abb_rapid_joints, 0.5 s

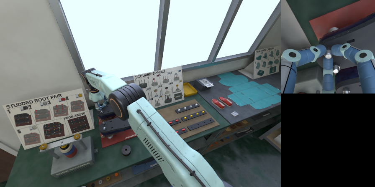R joints -21 62 42 -2 72 162, 640 251 149, 0 1 -100, -77 -64 0, 11, tips 0 -13 146, 12 8 146, -13 7 147. Torso joints 309. Base. Camera 47 181 767, 69 -26 -68, -35 -94 0
MoveAbsJ [-21.1,61.5,41.7,-1.6,71.8,161.9], vmax, fine, tool0;
g_MoveTo 11.5;
Set_thumb [0.0,-12.8,146.1];
Set_index [11.5,7.7,146.1];
Set_middle [-12.6,7.2,147.3];
Set_torso [309.0];
Set_base [0.0,0.0,0.0];

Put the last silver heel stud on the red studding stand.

MoveAbsJ [-21.0,61.6,41.6,-1.6,71.8,167.2], vmax, fine, tool0;
g_MoveTo 21.7;
Set_thumb [0.0,-19.2,145.8];
Set_index [17.1,10.9,145.8];
Set_middle [-18.0,10.8,146.9];
Set_base [-0.1,0.0,0.0];
